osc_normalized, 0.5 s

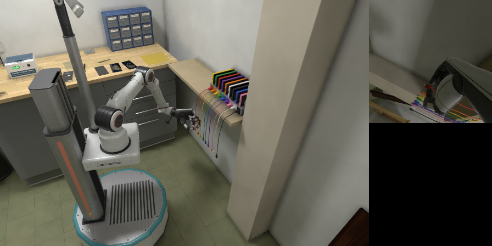R 580 260 622, 32 -92 -21, 94 33 -2, 5, tips 25 48 154, 25 86 157, 9 61 105, -14 57 94, -31 55 84. Base. Camera 271 -1059 1728, 13 78 -61, 98 -18 -1

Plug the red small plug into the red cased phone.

[-0.002, 0.002, 0.000, 0.000, 0.000, 0.000, 1.00, 0.000, 0.042, 0.000, 0.004, -0.048, 0.006, 0.000, 0.000, 0.000, 0.000, 0.000, 0.000, 0.000, 0.000, 0.000, 0.000, 0.000, 0.000]
